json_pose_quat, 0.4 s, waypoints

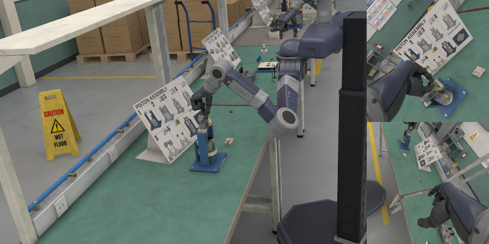R 342 -304 353, 0 0 -100, 50 87 0, 49, tips 15 3 125, 15 90 125, 6 44 74, -10 40 66, -22 39 60. L 338 496 217, 1 0 -100, -100 3 -1, 0, tips 6 -36 125, 25 -54 126, 7 -44 69, -10 -42 62, -22 -41 56. Base. Camera -644 1756 874, 61 -69 -39, -78 -61 -13
{"right": {"position": [0.342, -0.304, 0.353], "rotation": [0.002, 0.257, 0.966, 0.000], "gripper": 0.049, "thumb": [0.015, 0.003, 0.125], "index": [0.015, 0.090, 0.125], "middle": [0.006, 0.044, 0.074], "ring": [-0.010, 0.040, 0.066], "little": [-0.022, 0.039, 0.060]}, "left": {"position": [0.338, 0.496, 0.217], "rotation": [0.001, -0.695, 0.719, -0.003], "gripper": 0.000, "thumb": [0.006, -0.036, 0.125], "index": [0.025, -0.054, 0.126], "middle": [0.007, -0.044, 0.069], "ring": [-0.010, -0.042, 0.062], "little": [-0.022, -0.041, 0.056]}, "base": [0.000, 0.000, 0.000]}

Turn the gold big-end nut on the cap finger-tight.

{"right": {"position": [0.343, -0.304, 0.353], "thumb": [0.015, 0.003, 0.124], "index": [0.015, 0.091, 0.125], "ring": [-0.010, 0.040, 0.065], "little": [-0.021, 0.039, 0.059]}, "left": {"gripper": 0.008, "thumb": [0.013, -0.029, 0.125], "index": [0.018, -0.062, 0.126], "little": [-0.021, -0.041, 0.055]}}
